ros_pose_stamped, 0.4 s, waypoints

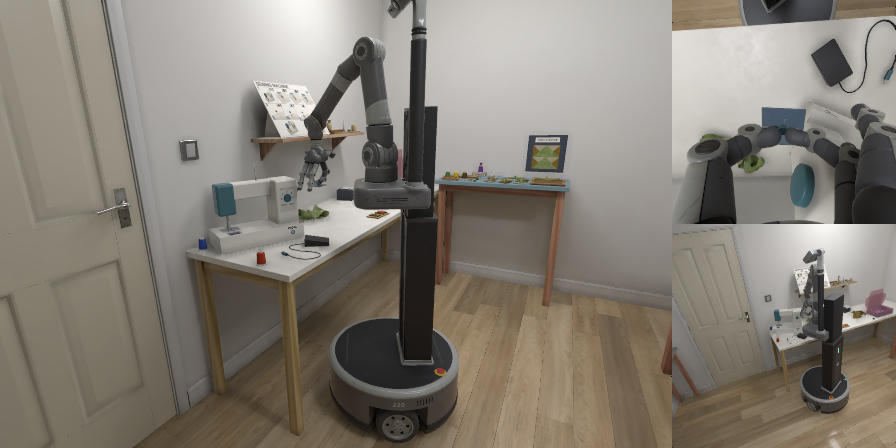R 340 -218 252, 0 -1 -100, 56 83 -1, 4, tips 0 -16 159, 30 95 176, 0 12 161, -30 96 176. Base. Camera 138 1497 533, 7 -96 -27, -100 -6 -3
pose: {position: {x: 0.3402, y: -0.2179, z: 0.2516}, orientation: {x: -0.291, y: -0.957, z: 0.006, w: 0.000}}
gripper: {position: 0.0040}
thumb: {thumb_x: 0.0000, thumb_y: -0.0157, thumb_z: 0.1585}
index: {index_x: 0.0303, index_y: 0.0955, index_z: 0.1759}
middle: {middle_x: 0.0000, middle_y: 0.0116, middle_z: 0.1606}
ring: {ring_x: -0.0303, ring_y: 0.0958, ring_z: 0.1763}
base: {forward: 0.0000, left: 0.0000, turn_left: 0.000}

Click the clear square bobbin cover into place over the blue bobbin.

pose: {position: {x: 0.4450, y: -0.1128, z: 0.2519}, orientation: {x: -0.320, y: -0.948, z: -0.001, w: -0.001}}
gripper: {position: 0.0000}
thumb: {thumb_x: 0.0000, thumb_y: -0.0079, thumb_z: 0.1542}
index: {index_x: 0.0303, index_y: 0.0956, index_z: 0.1759}
middle: {middle_x: 0.0000, middle_y: -0.0004, middle_z: 0.1541}
ring: {ring_x: -0.0303, ring_y: 0.0962, ring_z: 0.1757}
